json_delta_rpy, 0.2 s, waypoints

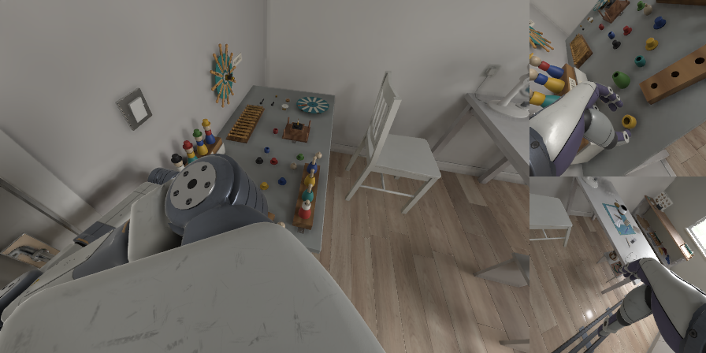R 621 66 1240, 0 0 -100, 100 0 0, 96, tips 15 -12 123, 21 106 124, 4 106 125, -13 107 122, -28 104 102. L 28 553 831, 0 0 -100, -68 -73 0, 44, tips 15 -18 125, 23 -76 126, 7 -76 125, -9 -40 66, -22 -39 59. Base. Head 71 48. Camera 76 74 1434, 22 63 -75, 94 -33 0

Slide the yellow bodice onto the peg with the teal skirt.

{"right": {"position": {"x": 0.0, "y": 0.1, "z": 0.0}}, "left": {"position": {"x": 0.2, "y": 1.0, "z": -0.1}, "thumb": {"thumb_x": 0.1, "thumb_y": 0.4, "thumb_z": 0.2}, "index": {"index_x": 0.0, "index_y": -0.1, "index_z": 0.0}, "middle": {"middle_x": 0.2, "middle_y": 0.0, "middle_z": 0.4}, "ring": {"ring_x": 0.0, "ring_y": 0.0, "ring_z": 0.1}, "little": {"little_x": 0.3, "little_y": -0.3, "little_z": -0.7}}, "base": {"forward": 0.2, "left": -0.1, "turn_left": 0.0}}
